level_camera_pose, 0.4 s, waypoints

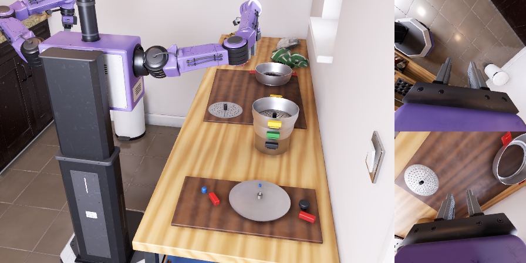R 245 637 1731, 6 99 9, 62 -11 78, 31. L -657 635 1943, -17 99 -4, -32 -1 95, 40. Base. Camera 871, 0 52 85, 100 0 0
R561659683506599509562489578031 L336659736483599496468499595040 B500500500

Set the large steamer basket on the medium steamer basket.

R561660684506599508562490578031 L336660737483598495468500595040 B587500499
